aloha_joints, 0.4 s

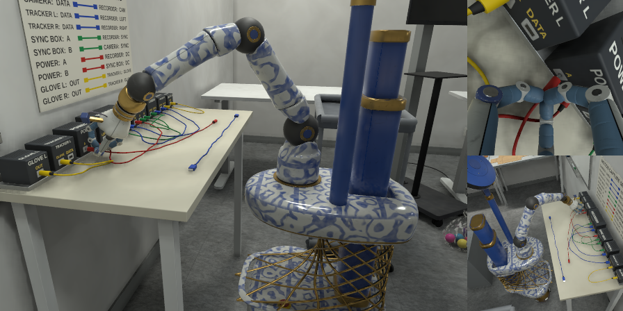R joints -23 27 10 93 -51 36 132, 640 232 830, 65 -6 -75, 29 -90 33, 1, tips 0 -10 133, 6 3 130, -7 6 134. Torso joints 301. Base. Camera 74 1070 1156, 18 -92 -35, -98 -19 1
[-0.407, 0.472, 0.175, 1.615, -0.888, 0.635, 2.305, 0.01, 0.000, -0.010, 0.133, 0.006, 0.003, 0.130, -0.007, 0.006, 0.134, 0.301, 0.000, 0.000, 0.000]

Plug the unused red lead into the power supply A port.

[-0.427, 0.477, 0.148, 1.620, -0.930, 0.610, 2.349, 0.00, 0.000, -0.003, 0.129, 0.001, 0.001, 0.127, 0.003, -0.002, 0.126, 0.301, 0.000, 0.000, 0.000]
